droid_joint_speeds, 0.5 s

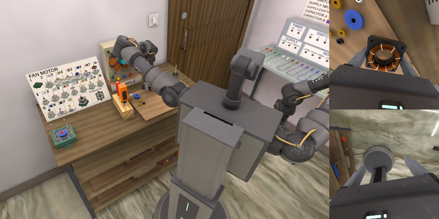R joints 127 15 -134 144 -43 0 -156, 343 -179 914, 0 0 -100, 0 -100 0, 110. L joints -11 108 -12 100 -65 14 34, 343 646 889, 0 -1 -100, 94 35 0, 88. Torso joints 675. Base. Camera -587 -133 1762, 61 42 -67, 58 -81 2

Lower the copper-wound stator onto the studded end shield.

[0.00, 0.00, 0.00, 0.00, 0.00, 0.00, 0.00, 0.00, 0.69, 0.36, -0.63, -0.10, -0.11, 0.40, -0.61, 0.29, 0.000, 0.000, 0.000, 0.000]
